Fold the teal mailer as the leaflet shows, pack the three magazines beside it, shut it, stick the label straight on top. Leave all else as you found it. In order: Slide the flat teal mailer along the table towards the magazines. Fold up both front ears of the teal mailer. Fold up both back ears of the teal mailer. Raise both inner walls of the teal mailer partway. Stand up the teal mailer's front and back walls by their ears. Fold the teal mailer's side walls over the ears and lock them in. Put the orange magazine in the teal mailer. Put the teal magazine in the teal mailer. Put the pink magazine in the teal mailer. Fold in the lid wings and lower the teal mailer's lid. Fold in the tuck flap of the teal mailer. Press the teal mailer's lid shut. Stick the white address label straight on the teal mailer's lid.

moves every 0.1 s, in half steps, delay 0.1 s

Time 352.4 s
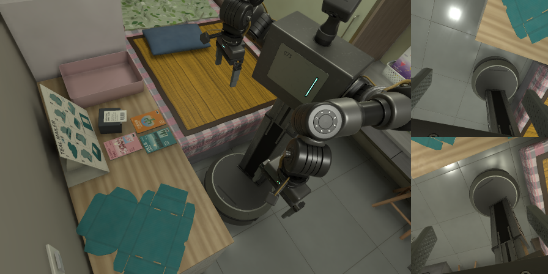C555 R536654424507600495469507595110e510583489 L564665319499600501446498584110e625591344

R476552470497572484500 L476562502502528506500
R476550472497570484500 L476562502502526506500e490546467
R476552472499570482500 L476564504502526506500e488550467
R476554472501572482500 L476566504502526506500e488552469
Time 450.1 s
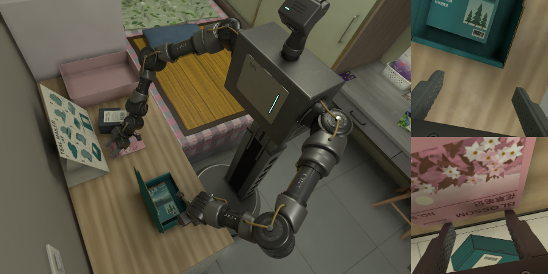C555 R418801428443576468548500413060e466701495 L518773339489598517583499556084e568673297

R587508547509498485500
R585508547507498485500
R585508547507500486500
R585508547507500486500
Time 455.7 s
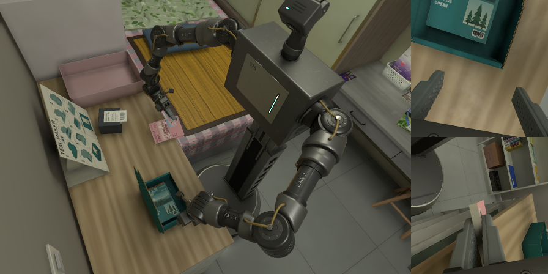C555 R496791480565544438522411460009e476694530 L517774339489598517583499556084e568673297

R487404431506528496500e516434559
R487422411510540497500e518454548
R484442394512546495500e514476529
R483460382512548495500e507496511
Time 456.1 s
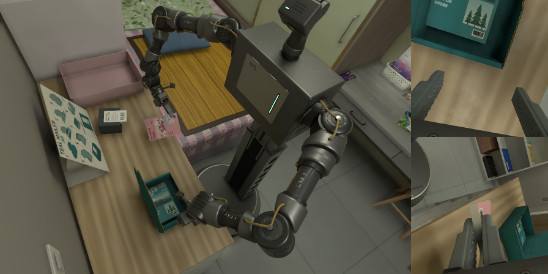C555 R493772467555547431514413452009e477680541 L518773339489598517583499556084e568673297

R485472379512548495500
R485476377512548497500
R487478379512548497500
R489478379512548497500
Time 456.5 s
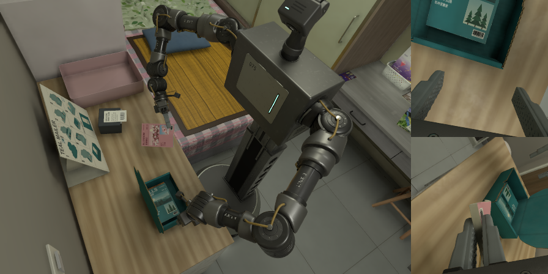C555 R490766443531554422494419442009e477681541 L517773339489598517583499556084e568673297

R491478379512546497500
R493482379512546497500
R499488382512544497500e475562406
R507494382512544497500e477566386
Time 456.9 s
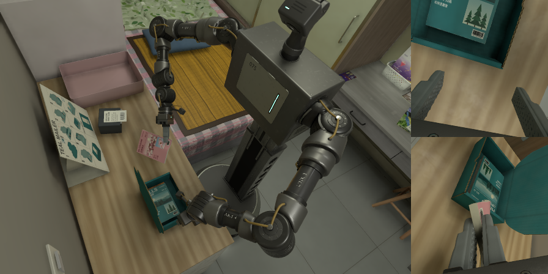C555 R489762419506561421472425440009e474691529 L518773339489598517583499556084e568673297

R515500383512544497500
R521506387514544497500
R524510390514544497500
R526512392514544497500
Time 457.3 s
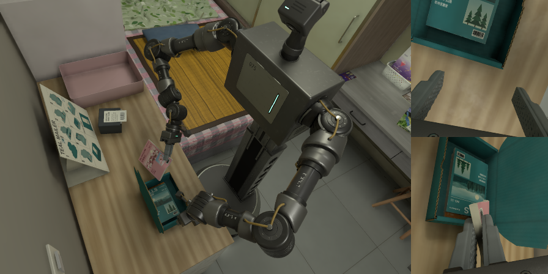C555 R491762395484568428452431445009e471705504 L517773339489598517583499556084e568673297

R528512390514544497500
R528510390512540499500
R530510394510534499500
R532512392506522498500
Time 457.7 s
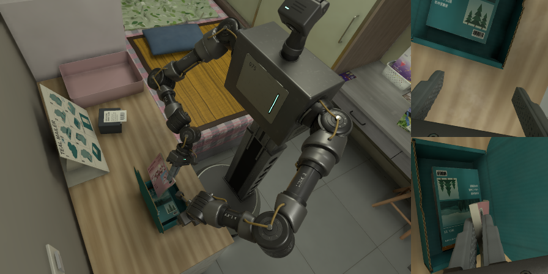C555 R497764372466574442436437456009e480718472 L517774339489598517583499556084e568673297

R530512398
R515506433
hold
hold
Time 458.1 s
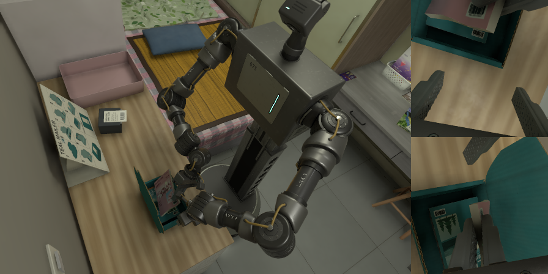C555 R503766353461576448431439461009e491721450 L518773339489598517583499556084e568673297

R500500504
hold
R496516496502496500500
R483544489502492500500
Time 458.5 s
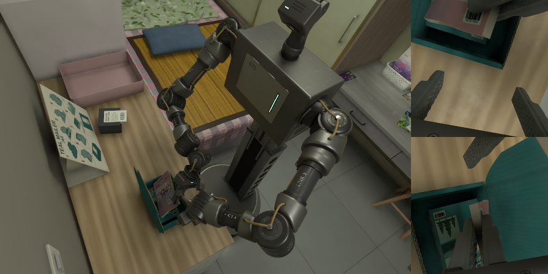C555 R503766353461576448431439461009e491721450 L517773339489598517583499556084e568673297

R471564486502490500500
R469564488502490498500
R479552492502496494514
R494534498505508492500
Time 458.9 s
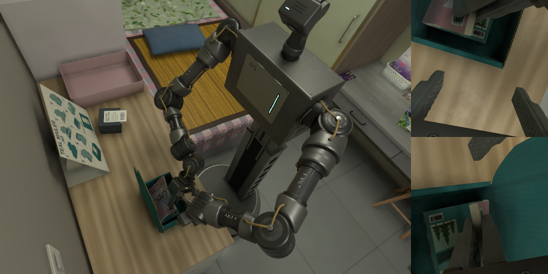C555 R499777350465577447433440456009e488718448 L517774339489598517583499556084e568673297

R504526502509512487534
R506530502511508481500e529518488
R502538502514502475536
R500540502516500473500
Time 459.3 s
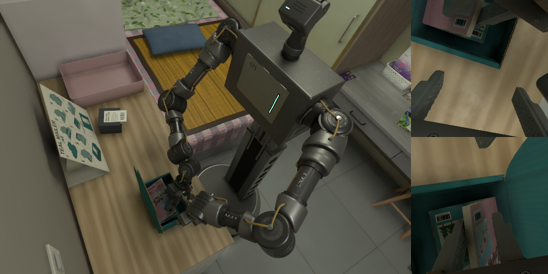C555 R498784350470583453426448457038e493721447 L518773339489598517583500556084e568673297

R500542504516500471521
R502540502516500469500
R508536503516500471505
R512526505514500477500
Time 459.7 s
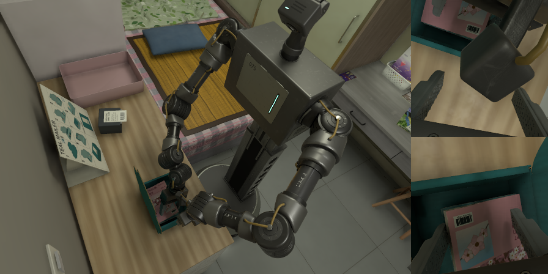C555 R498792350488592463418469452074e498722441 L517773339489598517583499556084e568673297

R514516507509500483500
R515510509509500487500
R511484513507500490486
R507440515
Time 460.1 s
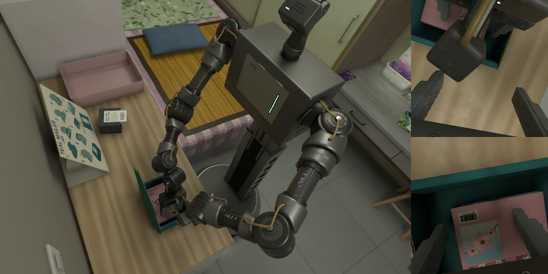C555 R501797351501596471414485450079e501720436 L518773339489598517583499556084e568673297

R492416527502500498500
R481416543502500498500
R465438562504500496500e458486529
R456460577506500496500e437476543
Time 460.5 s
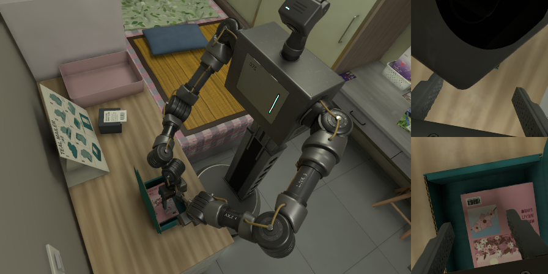C555 R500783357503596472414489450065e497719438 L518773339489598517583499556084e568673297

R449478586508500495500e423466556
R449486590508500495500e421460564
R449486592508500495500e422454570
R451488593506500494500e426450573
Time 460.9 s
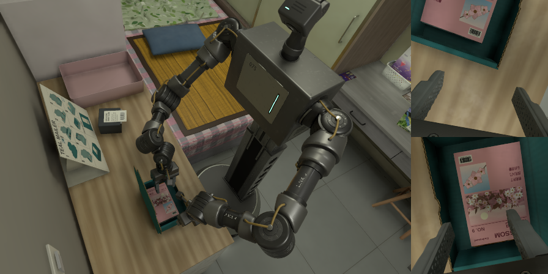C555 R491777373506597476414493450065e483714449 L517773339489598517583499556084e568673297

R451486593506500494500e430444575
R449486592506500494500e434438575
R460490571506500494500e452448556
R479496539e476470528
